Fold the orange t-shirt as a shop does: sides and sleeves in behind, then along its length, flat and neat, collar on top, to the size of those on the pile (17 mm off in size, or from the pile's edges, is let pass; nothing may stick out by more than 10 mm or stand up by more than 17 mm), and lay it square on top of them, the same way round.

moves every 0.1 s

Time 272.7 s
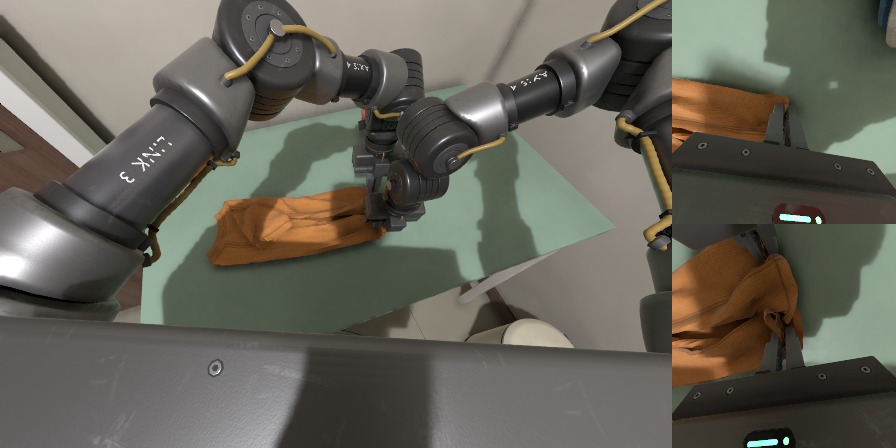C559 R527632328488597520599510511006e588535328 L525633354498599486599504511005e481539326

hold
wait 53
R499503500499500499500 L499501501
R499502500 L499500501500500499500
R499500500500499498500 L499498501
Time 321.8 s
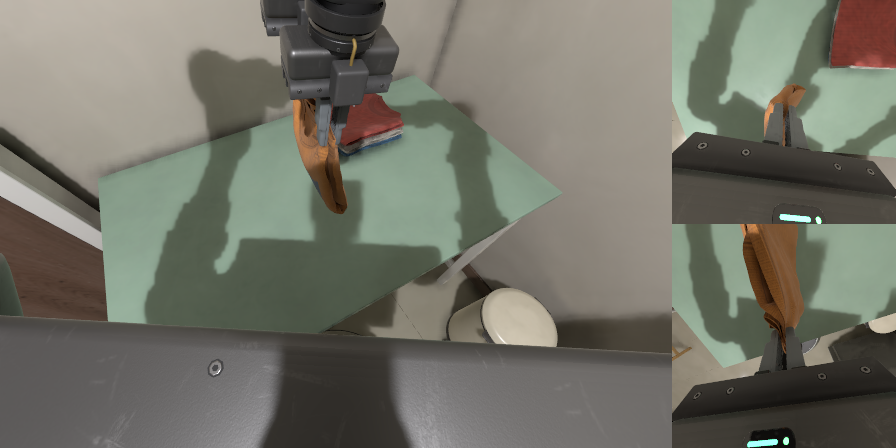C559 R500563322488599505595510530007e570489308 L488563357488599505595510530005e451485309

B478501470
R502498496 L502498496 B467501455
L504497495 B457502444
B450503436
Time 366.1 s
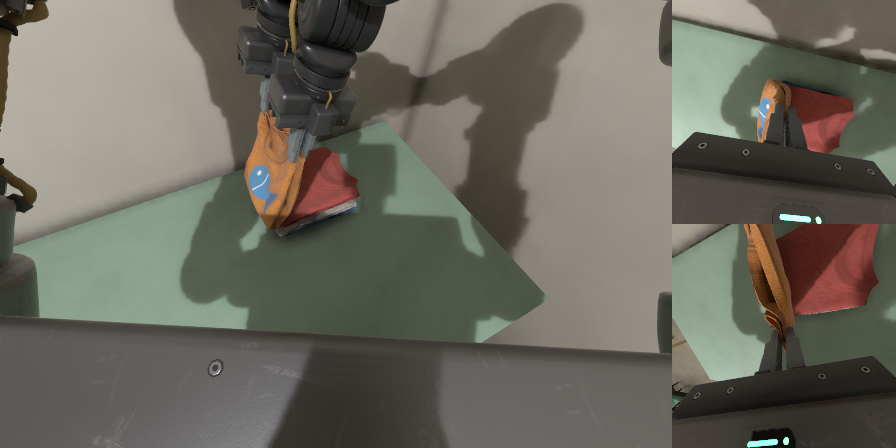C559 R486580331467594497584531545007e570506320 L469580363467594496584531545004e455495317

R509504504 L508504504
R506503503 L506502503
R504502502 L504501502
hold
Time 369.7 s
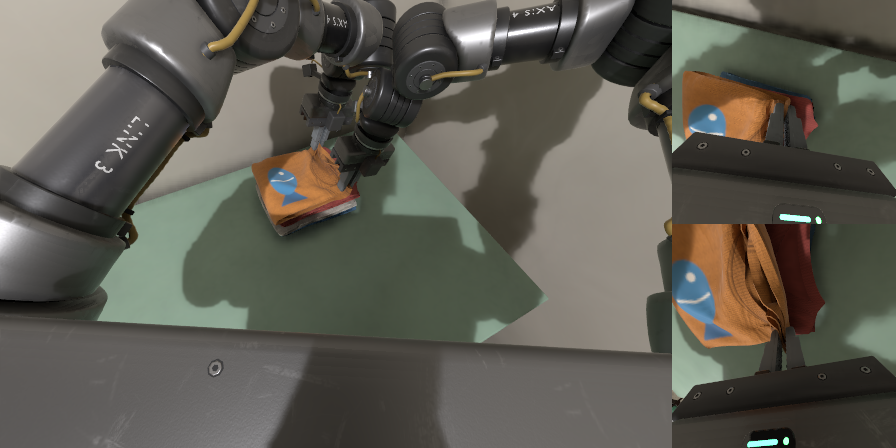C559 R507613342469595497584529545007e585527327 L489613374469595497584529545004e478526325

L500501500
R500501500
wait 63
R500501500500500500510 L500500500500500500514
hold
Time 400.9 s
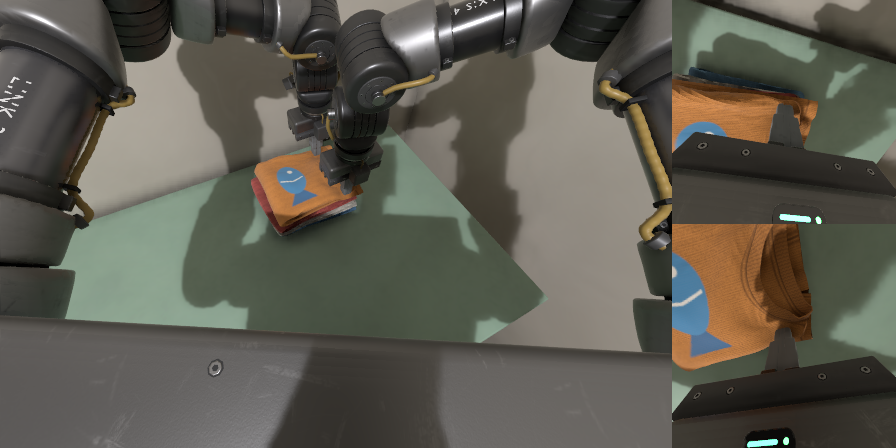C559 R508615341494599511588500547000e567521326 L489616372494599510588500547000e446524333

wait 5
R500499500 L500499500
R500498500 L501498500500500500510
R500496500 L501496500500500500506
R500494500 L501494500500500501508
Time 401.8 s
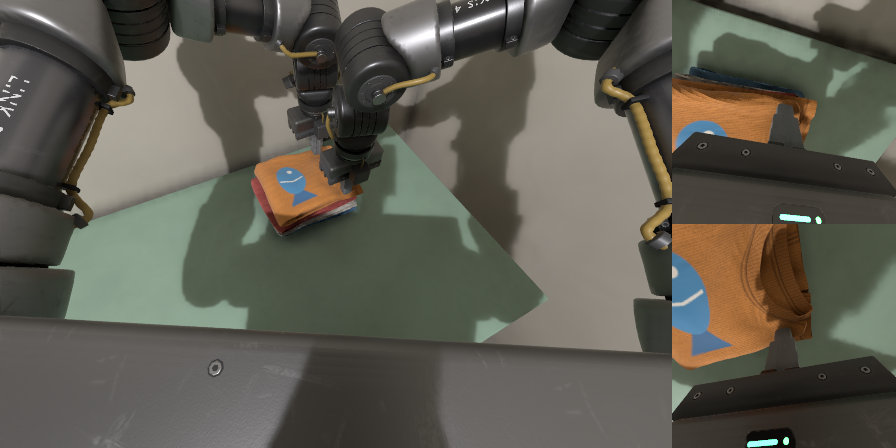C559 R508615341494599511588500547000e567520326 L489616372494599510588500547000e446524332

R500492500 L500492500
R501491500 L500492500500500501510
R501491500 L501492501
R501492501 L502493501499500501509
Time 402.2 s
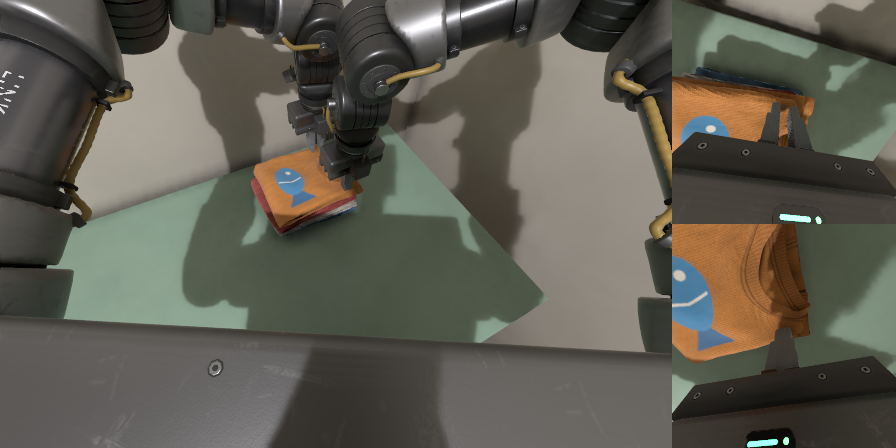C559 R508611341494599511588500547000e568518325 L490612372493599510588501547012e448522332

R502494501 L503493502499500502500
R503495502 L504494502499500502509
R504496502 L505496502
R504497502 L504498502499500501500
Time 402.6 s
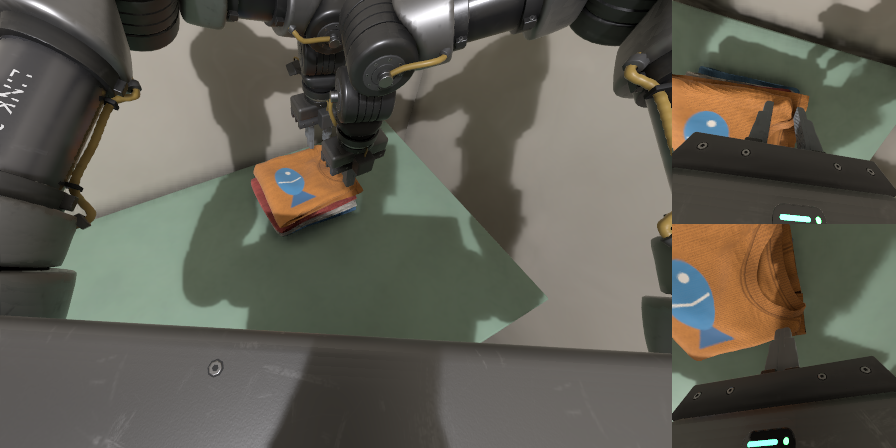C559 R509609341494599511588500547000e569516324 L491610373491599509588504547030e451521331

R503500501 L503501502499500502500
R503503501 L502504501499500503500
R503505501e500500500 L502506500
R502505501 L502506501499500502500
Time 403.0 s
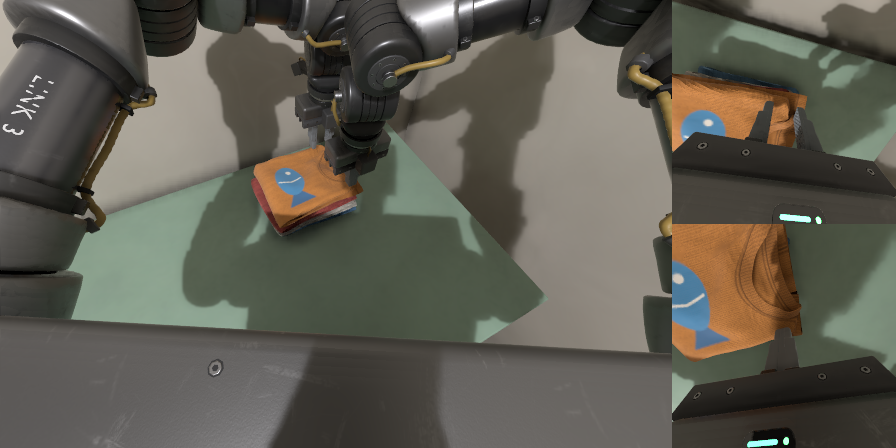C559 R510610342494599511588500547000e570516324 L492611374488599507588507547030e456522330

R501504500 L500505501
R500503500 L500503500
hold
hold
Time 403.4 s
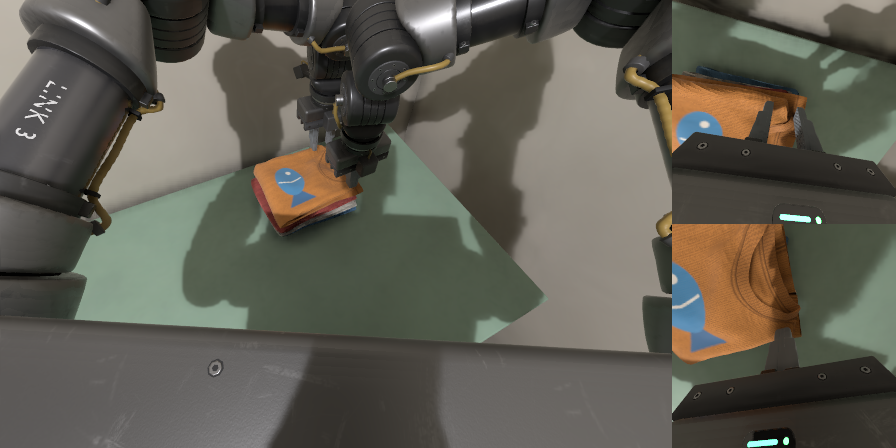C559 R511611342494599511588500547000e570517325 L492612374487599506588509547030e458524330

hold
R500502500 L500502500
R501505500 L499504500
R501508501 L499507500
R501508501 L499507500
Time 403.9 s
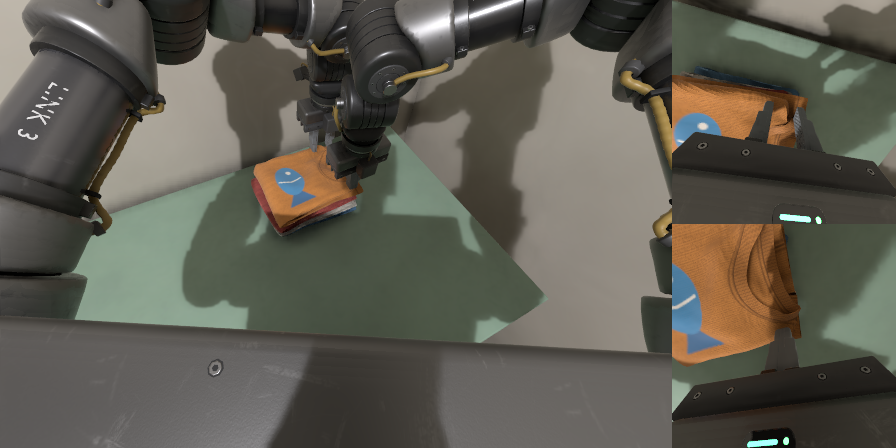C559 R511613343494599511588500547000e570518325 L492614374487599507588509547030e458525331

R501507500 L500506500
R501505500 L500505500
R501503500 L500503500
R501502500
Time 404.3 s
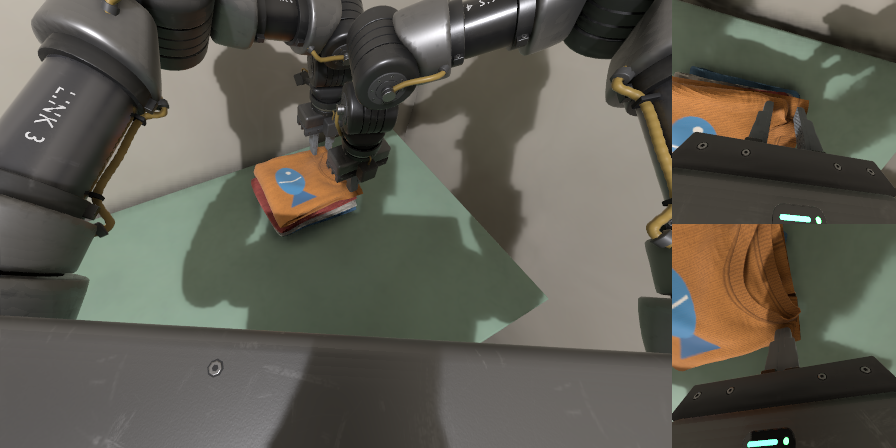C559 R511615343494599511588500547000e570520326 L492616374487599507588509547030e458526331

hold
L500500500500500500493
hold
hold
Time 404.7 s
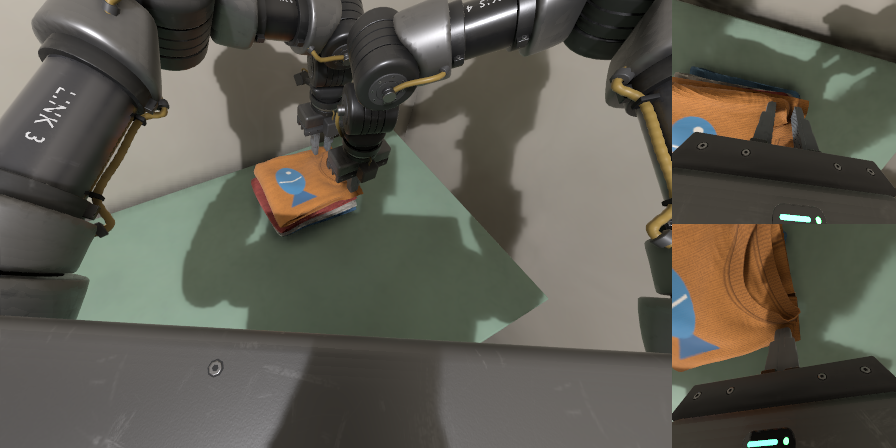C559 R511615343494599511588500547000e570520326 L492616374487599507588509547023e458526331

hold
L500500500500500500496
hold
hold
hold
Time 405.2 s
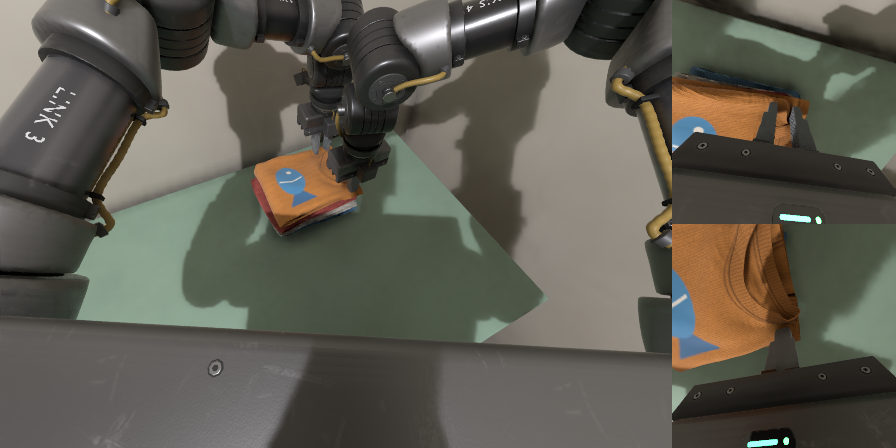C559 R511615343494599511588500547000e570520326 L492616374487599507588509547019e458526331

L500500500500500500494
hold
hold
hold
L500500500500500500496
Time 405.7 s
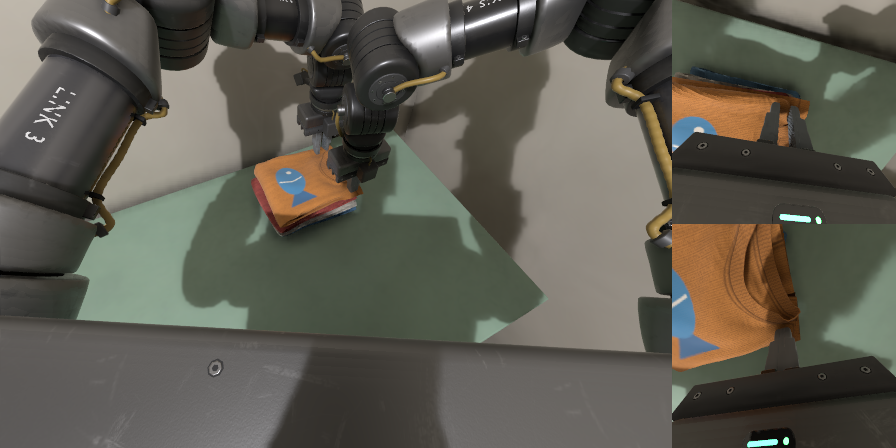C559 R511615343494599511588500547000e570520326 L492616374487599507588509547013e458526331

hold
hold
hold
L500500500500500500497
hold
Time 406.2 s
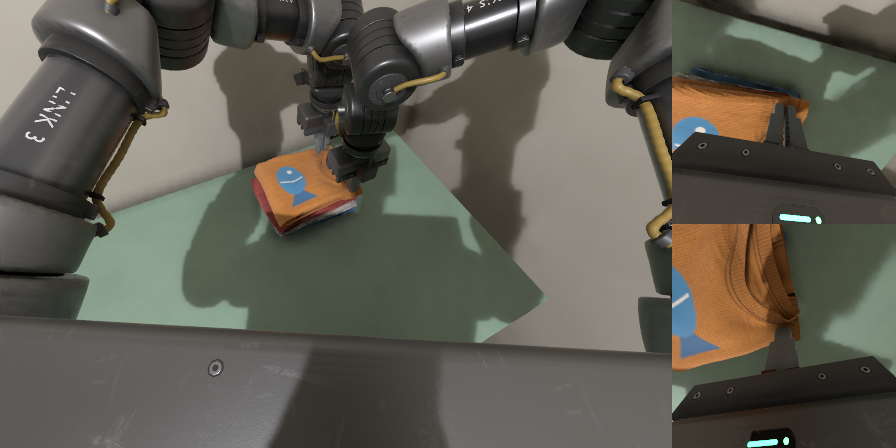C559 R511615343494599511588500547000e570520326 L492616374487599506588509547004e458526331

L500501500500500500504
hold
L500500500500500500495
L500500500
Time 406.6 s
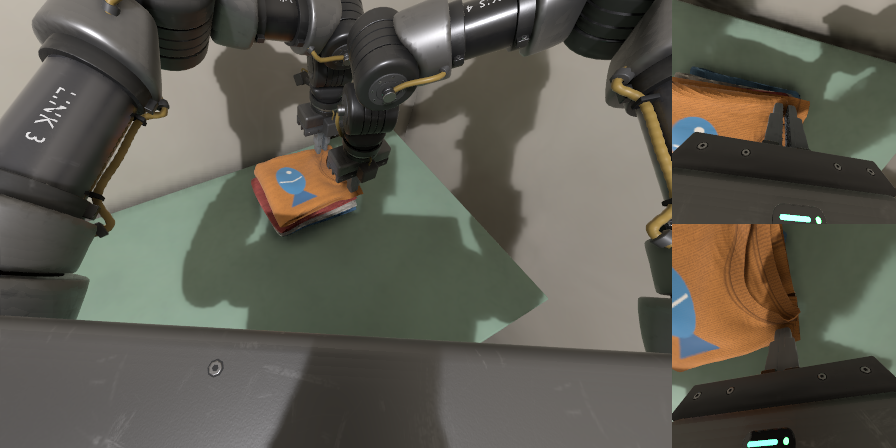C559 R511615343494599511588500547000e570520326 L492616374487599506588509547006e458526331

hold
hold
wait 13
L501499500
hold
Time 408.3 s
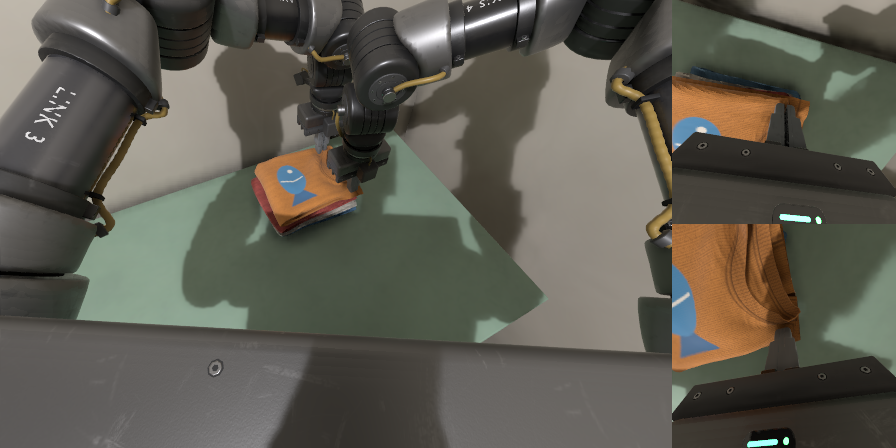C559 R511615343494599511588500547000e570520326 L492616374487599506588509547002e458526331

L500497500
L500495501
R501500501 L501494501500501501500
R501501501499500501500 L502495501
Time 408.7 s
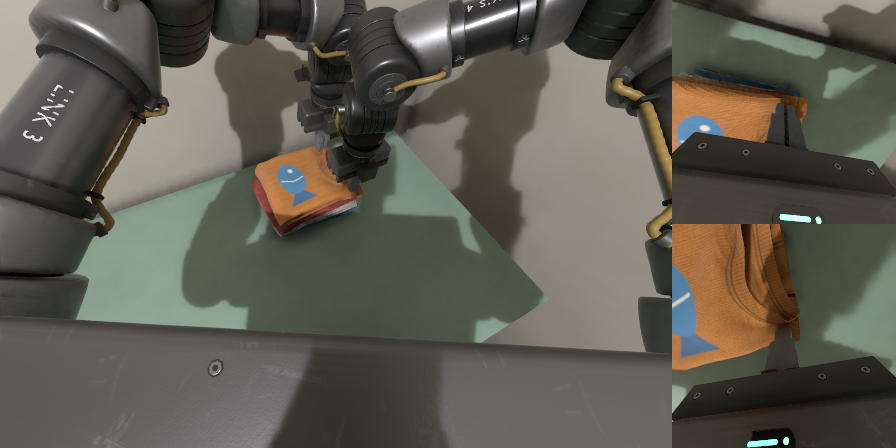C559 R511615343494599511588500547000e570520326 L492614374486599506588510546002e459525331

R502501501 L502496501499500501500
L502498501499499501500
R501500501500500501500 L503500502499500502500
L504500503499500502500
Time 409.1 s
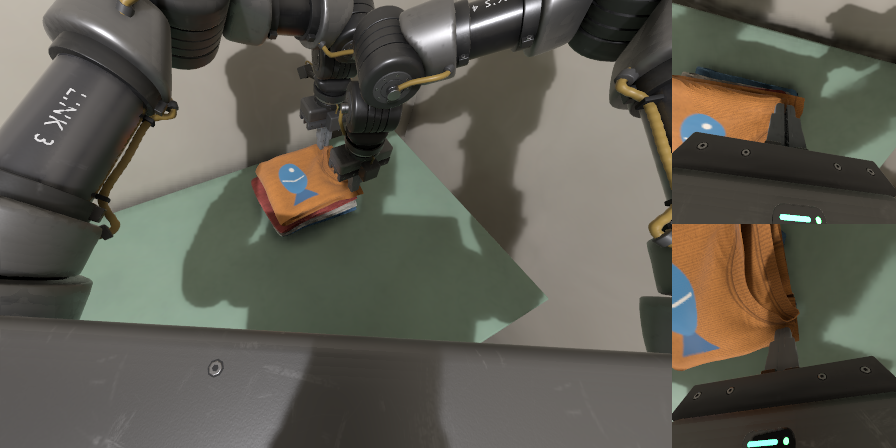C559 R512615343492599510588502547000e572520326 L493613375484599505588512547002e462525330

L505500503499500502500
R501501500499500501500 L506500503499500502500
R501501500 L505500503
R501500501 L505500503500500501500
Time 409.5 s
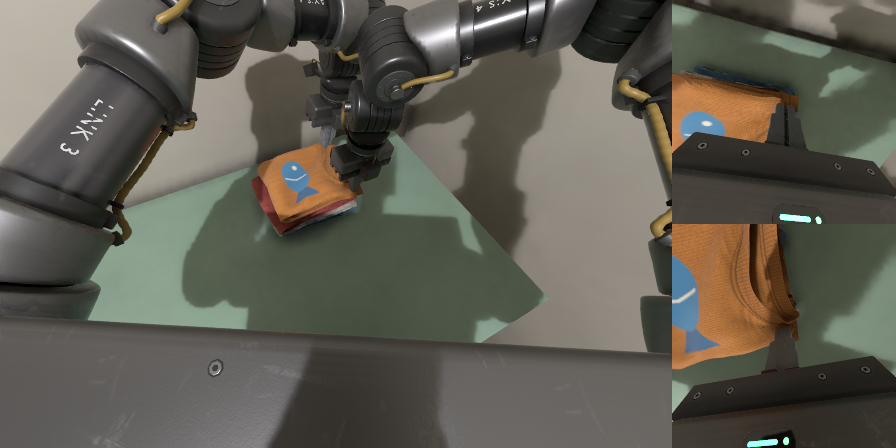C559 R512615343491599509588503547000e573521326 L495613376482598504587514547002e468528329

R501500501 L503501502500500501500
L502501501500500501500
hold
hold
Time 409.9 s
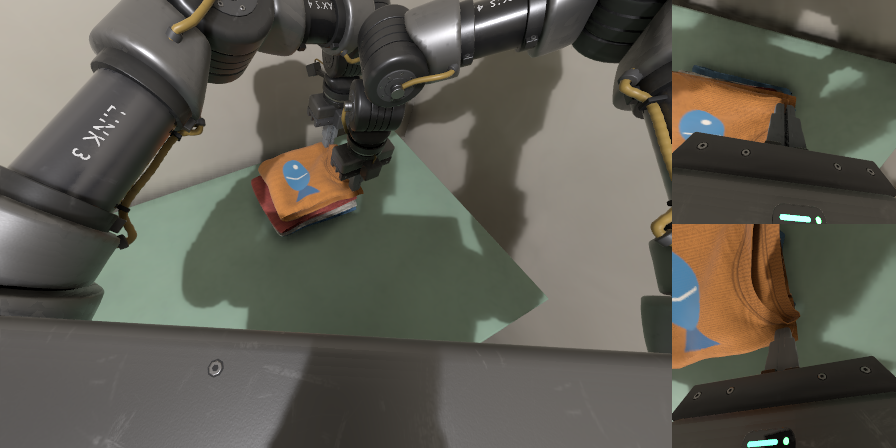C559 R512615343491599509588503547000e573521326 L496614377481598504587515547002e471529328

L500500500
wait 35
L501501501
R501501500
R502501500500500501500 L502502501
R502500501499500501500 L503503502
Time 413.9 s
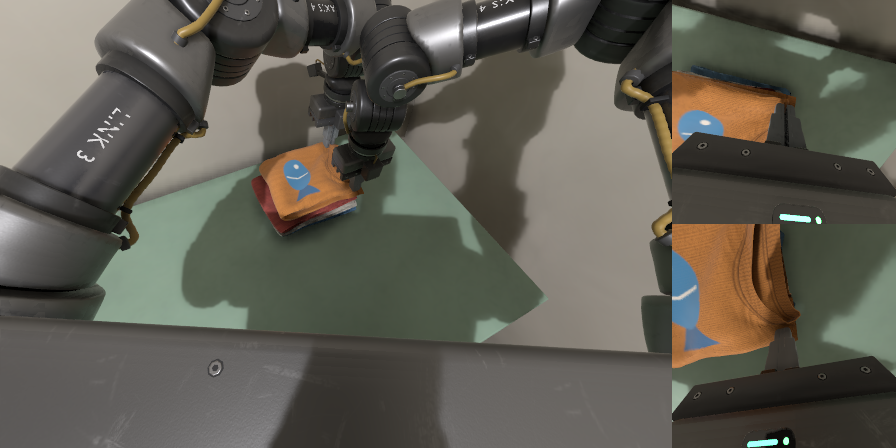C559 R513615343491599509588504547000e574521326 L497614377481598504587515547002e472529328

R501500501499500501500 L503503502
L502503502500500500510
L501502501500500500506
L501502501500500499510
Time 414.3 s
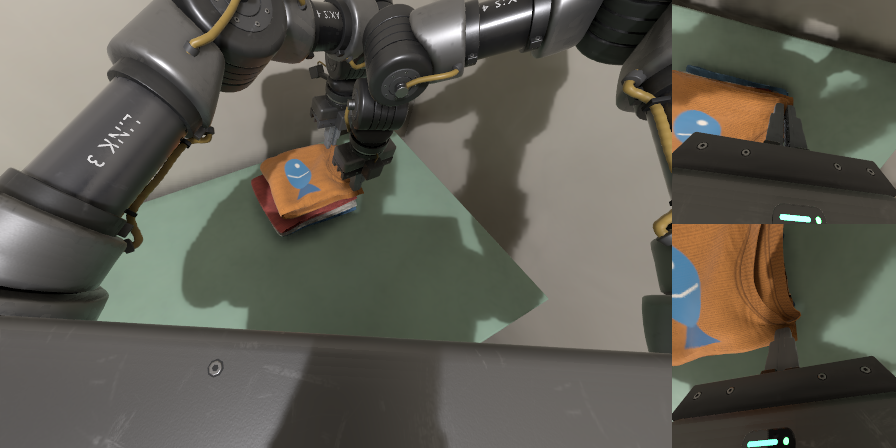C559 R513615344490599508588505547000e575521326 L498615378481598503587515547004e474531327

R501500500 L502502501
hold
L501501500501500500505
L501501500
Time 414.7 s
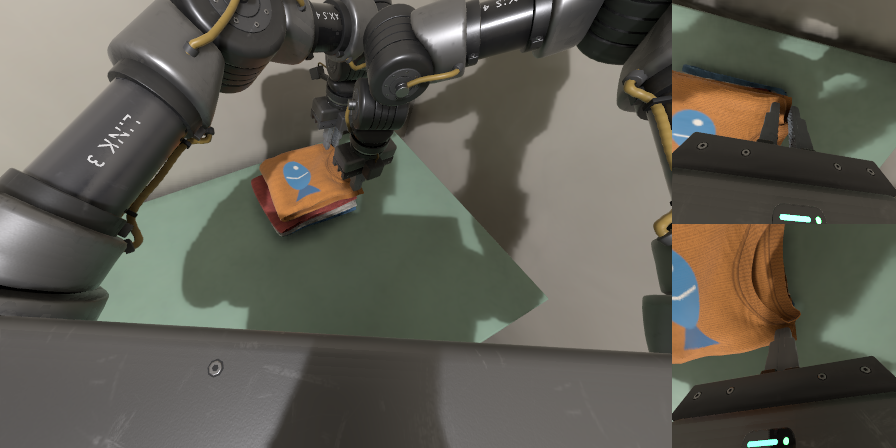C559 R513615344490599508588505547000e575521326 L498616378482598504587515547014e474531328

L500500500500500499500
L500500500
hold
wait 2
R501498500 L500498500
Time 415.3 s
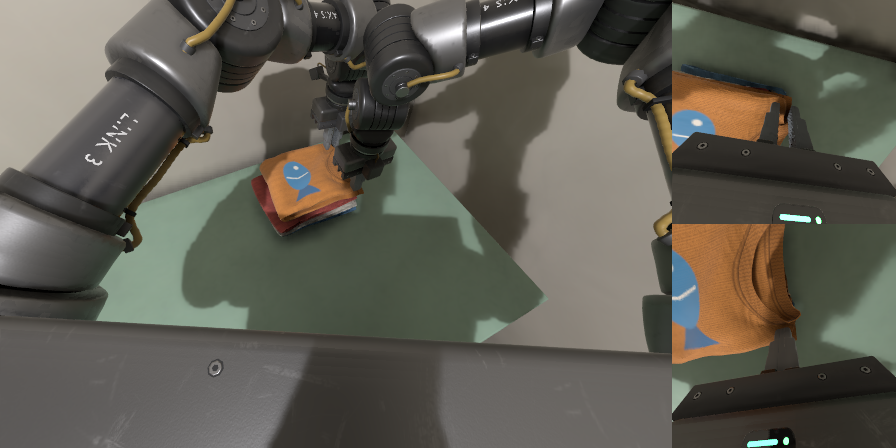C559 R513615344490599508588505547000e575521326 L498616378482598504587514547014e473531328

R501496500 L501495501
R501491500 L501490501501500499500
R501487500 L501485500501500498504
R500483500 L500482500501500498500
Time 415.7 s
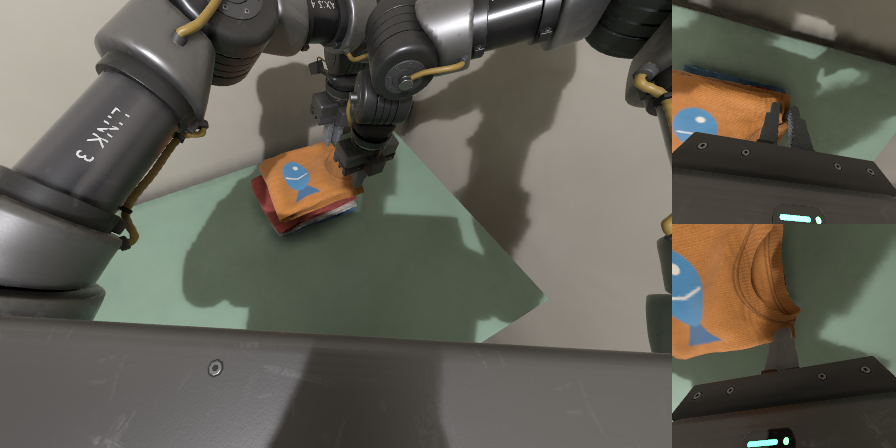C559 R513613344490599508588505547000e575519325 L498613378483598505587513547014e471528327

R499480499500500500510 L498480499501500498508
R495477496500500499509 L494477496502500497500
R490476494501500499515 L488475492502500497505
R482475490501500499500 L480474488501500497500e462469499
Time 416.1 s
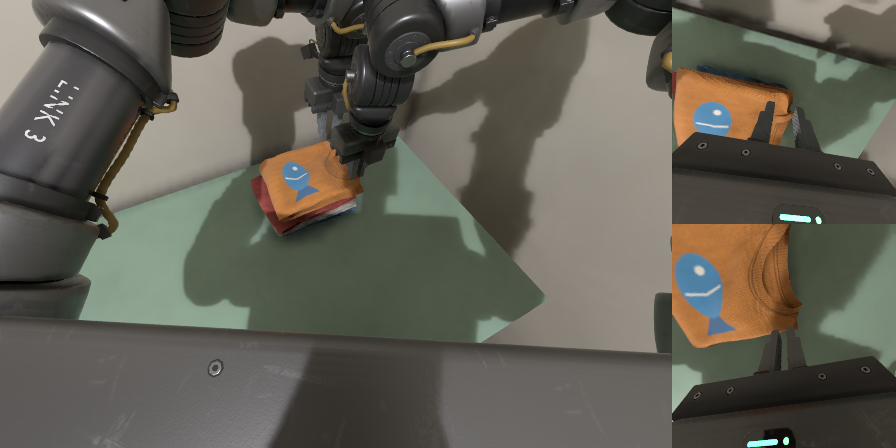C559 R511603342490599509588504547010e574513323 L496603377487599507588508547027e463520328

R478477487501500498512 L475476485501500497504e460466496
R475483486 L474483484501500497500e457473496
R475490486501500498520 L473490484501500497506
R475496486 L473496484501500497500
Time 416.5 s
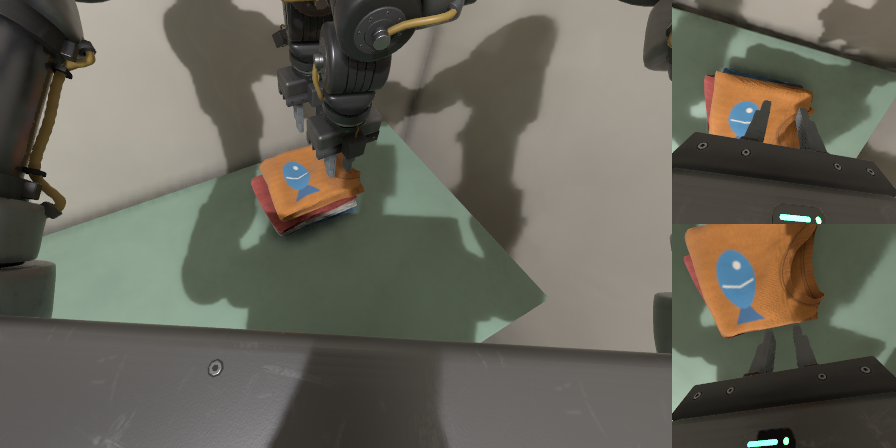C559 R503596338492599510588502547025e565507321 L487596371491599509588504547036e445509327

R475499487501500498507 L474499485501500498504
R475500486e471495494 L475500485501500498500
R476500486501500498506e472495494 L475500485500500498504
R478500487 L477499485500500498500
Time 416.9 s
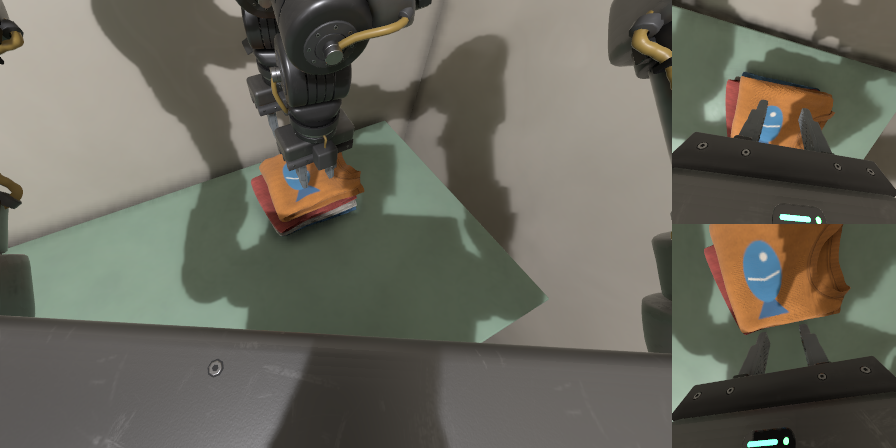C559 R492595331496599512588499547043e553505318 L475595364495599511588499547045e429507325

R479500488500500499504 L478500487501500498500
R482500491500500499500 L481500489
R486499492 L485500492500500499503
R490499494 L490500494
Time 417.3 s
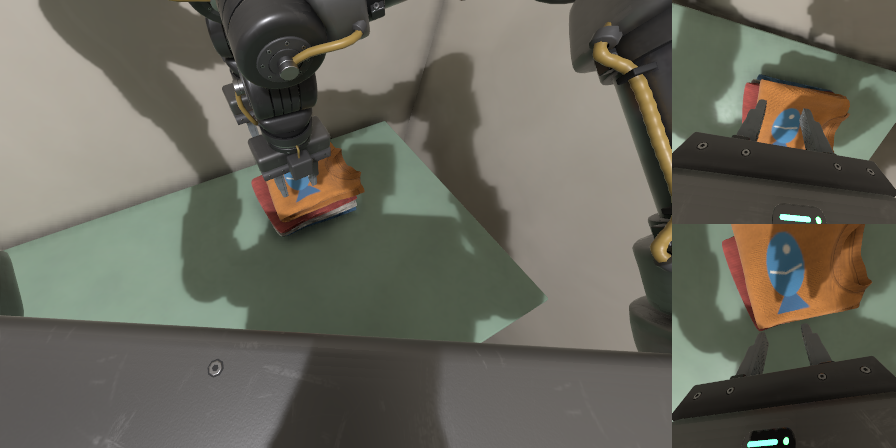C559 R484595327497599512588497547047e544506316 L467595359497599512588497547048e418506323

R494500496501500500500 L494500496
L497500498500500500500
L499500499
hold
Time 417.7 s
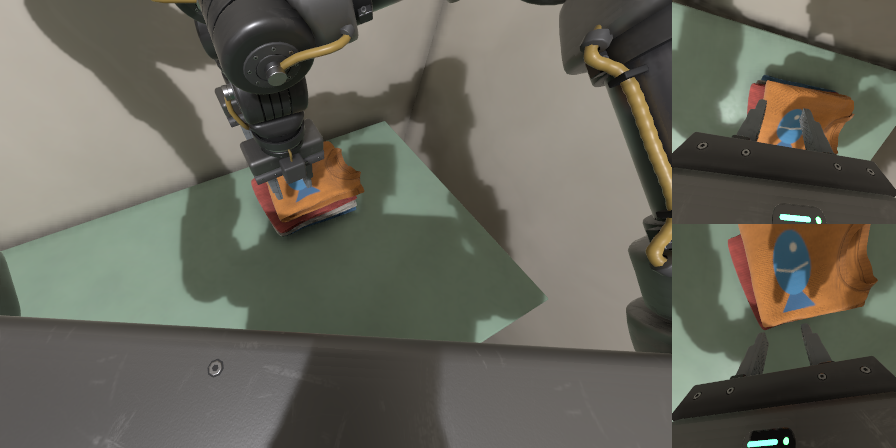C559 R482595326497599513588496547047e542506316 L465595358497599512588496547048e416506322

hold
R499501500 L500501500
R497502499500500499500 L498503500
R495505499 L496505499500500499500
R493507498 L494507499501500499500
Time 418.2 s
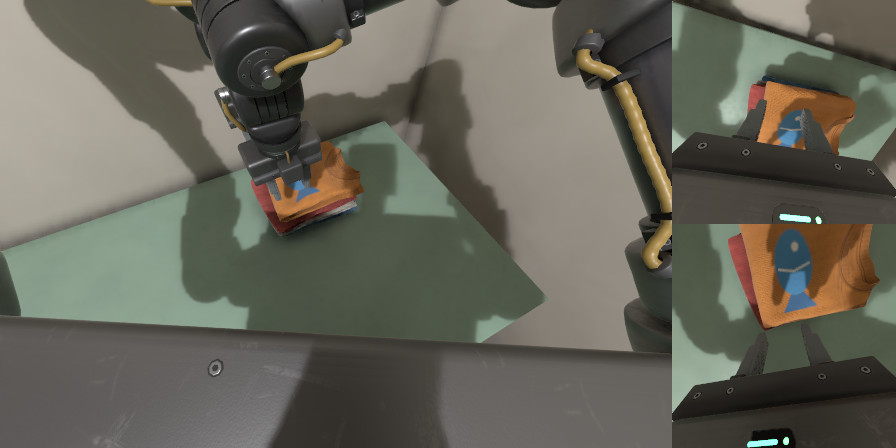C559 R481596325498599513588496547047e540506315 L464596358498599512588496547048e414507323

R491509498501500499500 L493510499501500499500
R491511498501500498497 L493512499501500498497
R491513498 L493513499501500498500
R491514498501500498500 L493515499501500498500
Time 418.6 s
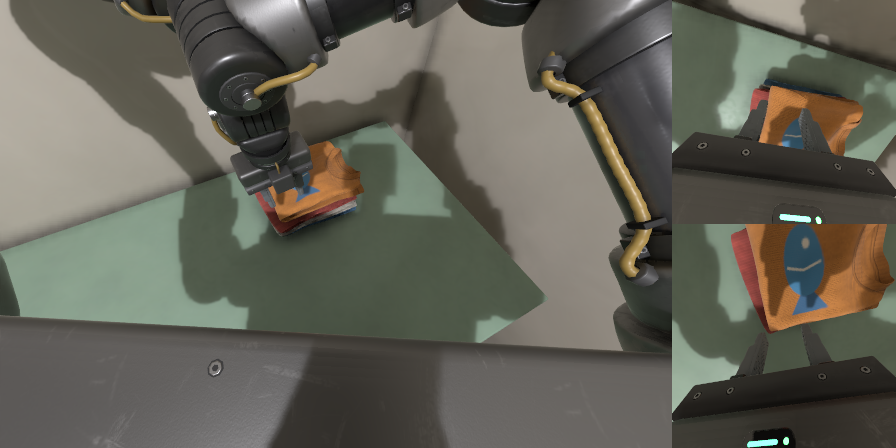C559 R478601325500599514588494547046e535509315 L461601357500599514588493547045e410511323

R493515498 L496516499501500498500
R496516498501500499500 L498517499e495509502
R498517499501500499500 L499517500501500499500e499509503
R499517499 L500516500
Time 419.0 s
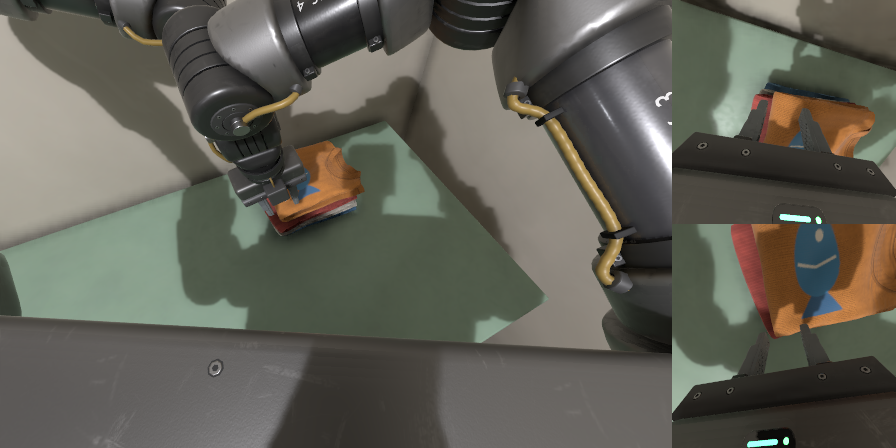C559 R476607324502599515588491547044e530514315 L460608357502599515588491547045e408514324

R499516499e495514504 L500515500500500499500
R499515499501500499500e496514504 L500515499500500499500
R500513500e497513504 L500512500
R500510500e499512504 L500510500
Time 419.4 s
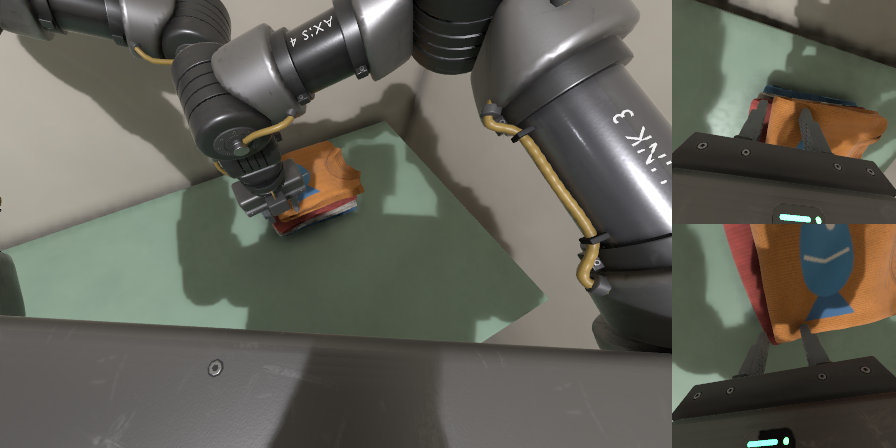C559 R475613324503599516588490546044e528519316 L460614357503599515588490547045e407519325

R501507500 L500507500
R500505500 L500504500
L500502500
hold
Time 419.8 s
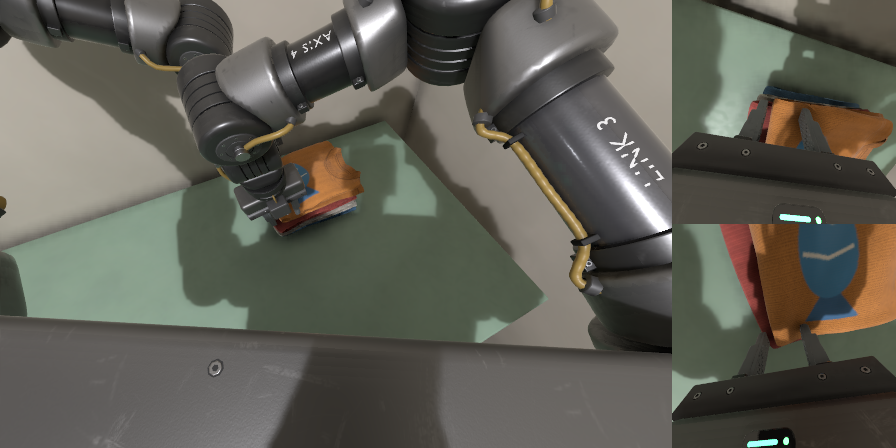C559 R475616324503599516588490546044e528522317 L460616357503599515588490547045e407520326

hold
hold
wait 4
R501501500500500500497 L500501500500500500496
R501501500500500500496 L501501500
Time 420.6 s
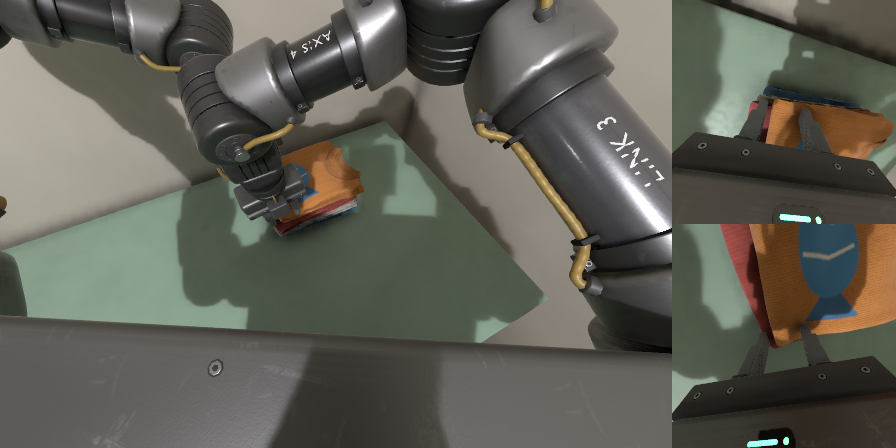C559 R475616324503599516588489546044e528522317 L460616357503599515588490547045e407520326

R502501501500500500496 L502501501500500500495
R502500501500500500496 L502501501
R503500502500500500496 L502500501500500500496
R503500502499500500496 L503500501
